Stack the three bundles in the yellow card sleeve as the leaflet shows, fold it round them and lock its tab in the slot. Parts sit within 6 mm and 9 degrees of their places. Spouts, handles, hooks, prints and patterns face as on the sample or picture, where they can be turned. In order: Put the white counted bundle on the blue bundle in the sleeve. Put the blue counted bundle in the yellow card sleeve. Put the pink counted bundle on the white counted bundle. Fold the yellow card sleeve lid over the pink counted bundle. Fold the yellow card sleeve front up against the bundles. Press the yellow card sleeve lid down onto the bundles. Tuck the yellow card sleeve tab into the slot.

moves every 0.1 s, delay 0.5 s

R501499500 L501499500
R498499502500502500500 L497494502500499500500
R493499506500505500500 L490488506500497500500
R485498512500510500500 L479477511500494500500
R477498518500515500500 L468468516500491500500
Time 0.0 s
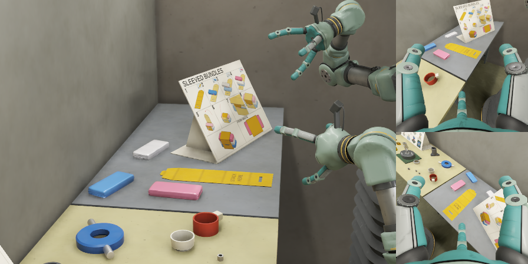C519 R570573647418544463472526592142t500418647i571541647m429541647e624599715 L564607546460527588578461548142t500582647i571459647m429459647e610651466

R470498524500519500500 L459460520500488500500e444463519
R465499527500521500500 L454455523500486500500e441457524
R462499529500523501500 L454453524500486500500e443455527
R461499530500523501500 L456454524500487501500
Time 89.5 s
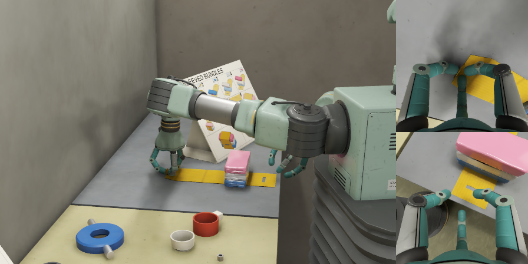C519 R563655627438577484515532594049t500467646i528516646m471516646e670611630 L479666646495600501566502575012t500513631i514492633m489494631e483586578

L504498498500500501500t500502501i499500499m498499501
R498500499 L503498498t500505501i502499499m495497501
L504498498501500504500t500509502i505497500m492495502
L505498498502500507500t500509502i505497499m491495501
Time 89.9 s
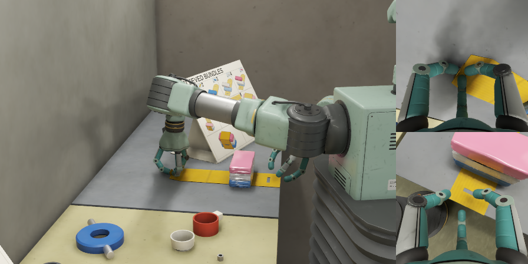C519 R563659628438577483515532594049t500467646i528516646m471516646e670613629 L482667646495600501565502576012t500514631i514492633m489494631e483584578

L507498498502500511500t500507502i504497499m492496502
L508498497502500512500t500505501m494497501
R501499499 L510498497501500511500t500504501i501499499m495498501
L511499497501500507500t500504501m496498501
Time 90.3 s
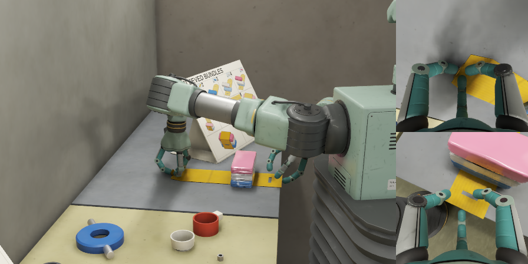C519 R562660628438577483515532594049t500467646i528516646m471516646e669614629 L483667645495600501565503576017t500516631i516491633m487493631e483584578

L511499497500500502500
L510500497499500495500t500501501
Rm501501500 L509501497498500490500t500496500i495503498m503502499
L508503497497500486500t500493497i490506495m508505496
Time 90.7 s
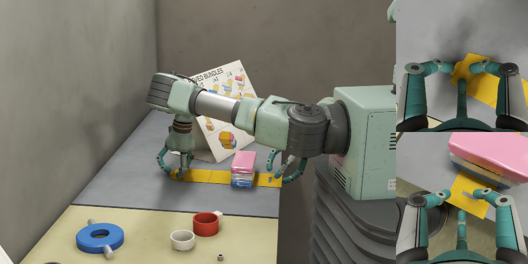C519 R562660628438577483515532594049t500467646i528516646m471516646e669614629 L484666645484599503564508576032t500523632i522487633m480488632e483583578

L507505498498500486500i490506496m507504497
Rm504501500 L506507498498500490500t500498499i492505498m502501499
L505508498
Rm507501500
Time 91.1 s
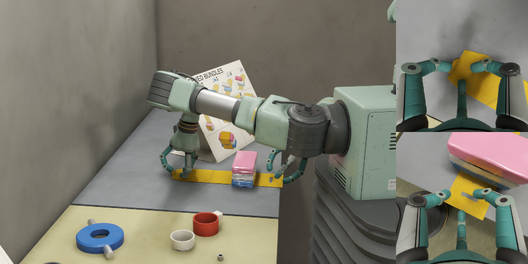C519 R562660628438577483515532594050t500467646i528516646m470516646e669614629 L487666645483598503564509576038t500525633i525485633m477487632e483582578

Rm508501500 Lt500501501
Rm509501500 Li493505500
Rm510501500 L506505497
hold
